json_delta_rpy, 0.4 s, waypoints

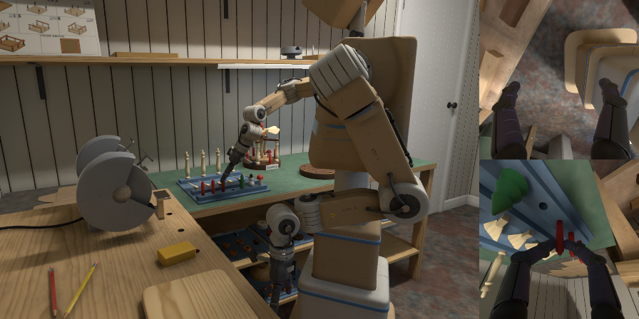R 518 -179 861, 49 10 -87, -19 98 0, 9, tips 0 -12 146, 0 14 146. L 130 291 704, 0 0 -100, 0 -100 0, 126, tips 0 75 146, 0 -74 147. Base. Camera -58 967 1263, 39 -89 -24, -92 -40 -1

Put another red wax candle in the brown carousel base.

{"right": {"position": {"x": 0.1, "y": 0.6, "z": 28.3}, "grip": 0.00, "thumb": {"thumb_x": 0.0, "thumb_y": 9.1, "thumb_z": -4.1}, "index": {"index_x": 0.0, "index_y": -13.8, "index_z": -6.0}}, "left": {"position": {"x": -0.2, "y": -0.2, "z": 0.1}, "rotation": {"roll": 0.0, "pitch": -0.1, "yaw": 0.0}}}
